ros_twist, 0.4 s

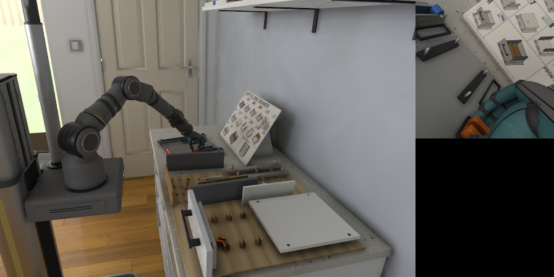R 516 367 24, 1 1 -100, 97 22 1, 16, tips 13 23 104, 20 53 105, 5 52 105. Base. Camera 269 -963 627, 21 90 -37, 98 -22 2

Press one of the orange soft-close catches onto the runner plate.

twist: {linear: {x: -0.002, y: 0.000, z: -0.014}, angular: {x: 0.00, y: 0.00, z: 0.00}}
gripper: {position: 0.001}
thumb: {thumb_x: 0.000, thumb_y: 0.000, thumb_z: 0.000}
index: {index_x: 0.000, index_y: 0.000, index_z: 0.000}
middle: {middle_x: 0.000, middle_y: 0.000, middle_z: 0.000}
cmd_vel: {linear: {x: 0.000, y: 0.000}, angular: {z: 0.000}}
